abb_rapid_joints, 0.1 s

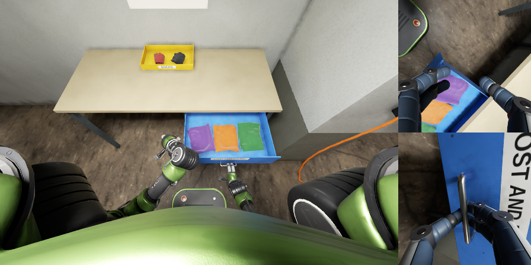R joints -16 -35 94 -10 -37 22, 333 -197 697, 89 0 -45, 45 0 89, 0, tips 0 -5 143, 12 2 145, -12 3 144. L joints -47 -18 138 -62 -102 -117, 350 140 982, 26 22 -94, 72 60 34, 43, tips 0 31 145, 12 -29 147, -12 -30 147. Torso joints 658. Base. Head 0 63. Camera 95 -1 1644, 45 0 -89, 0 -100 0
T_ROB_R: MoveAbsJ [-15.5,-34.9,93.6,-10.0,-36.8,22.3], vmax, fine, tool0;
T_ROB_R: g_MoveTo 0.0;
T_ROB_R: Set_thumb [0.0,-5.1,143.0];
T_ROB_R: Set_index [11.5,2.4,145.0];
T_ROB_R: Set_middle [-11.5,3.4,144.4];
T_ROB_L: MoveAbsJ [-47.2,-18.2,137.7,-62.3,-102.2,-117.3], vmax, fine, tool0;
T_ROB_L: g_MoveTo 42.9;
T_ROB_L: Set_thumb [0.0,30.6,145.4];
T_ROB_L: Set_index [11.5,-29.3,146.8];
T_ROB_L: Set_middle [-11.5,-29.6,146.7];
Set_torso [658.5];
Set_base [0.0,0.0,0.0];
Set_head [0.0,63.0];

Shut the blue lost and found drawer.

T_ROB_R: MoveAbsJ [-13.8,-33.9,93.6,-8.8,-37.5,19.6], vmax, fine, tool0;
T_ROB_R: Set_thumb [0.0,12.1,132.9];
T_ROB_R: Set_index [11.5,-10.9,137.9];
T_ROB_R: Set_middle [-11.5,-8.3,138.2];
T_ROB_L: g_MoveTo 43.1;
T_ROB_L: Set_thumb [0.0,31.2,145.6];
T_ROB_L: Set_index [11.5,-29.4,146.7];
T_ROB_L: Set_middle [-11.5,-30.4,146.4];
Set_base [-0.1,0.0,0.0];
Set_head [0.1,63.0];
